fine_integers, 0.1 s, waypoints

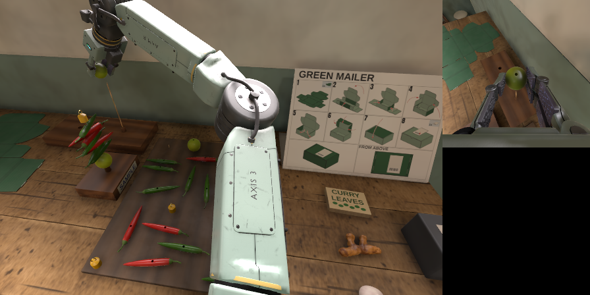R 820 461 1119, 35 62 -71, 87 -49 0, 38. Base. Camera 240 13 1358, 75 11 -65, 15 -99 0
82042,46117,111863,-22406,-13025,-9286,3819,0,0,0

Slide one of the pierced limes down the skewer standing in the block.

81143,44582,111566,-22550,-13134,-9142,3498,-19,-5,-1
